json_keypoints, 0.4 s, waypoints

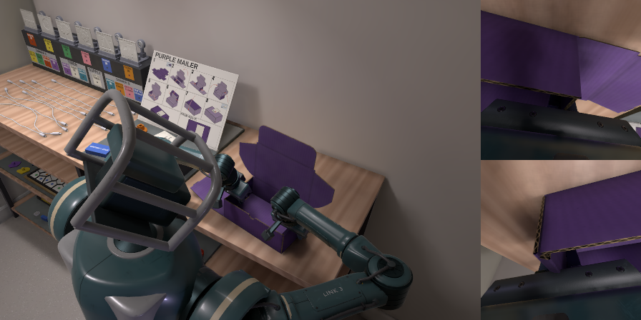R 477 -115 881, 40 -3 -91, 2 100 -3, 17. L 482 107 880, 42 -1 -91, 3 100 0, 2. Base. Camera -212 -426 1726, 62 48 -61, 62 -78 2
{"right": {"points": [428.3, -110.7, 990.3, 476.5, -133.4, 881.2, 477.3, -96.2, 880.1]}, "left": {"points": [431.8, 108.1, 988.6, 482.3, 117.8, 879.7, 481.7, 95.4, 879.6]}, "base": [0.0, 0.0, 0.000]}

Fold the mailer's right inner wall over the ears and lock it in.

{"right": {"points": [429.3, -105.2, 979.0, 479.4, -134.6, 871.5, 480.7, -88.6, 869.5]}, "left": {"points": [433.0, 107.9, 989.7, 483.3, 116.2, 880.6, 482.6, 95.7, 880.7]}, "base": [0.1, 0.0, 0.000]}
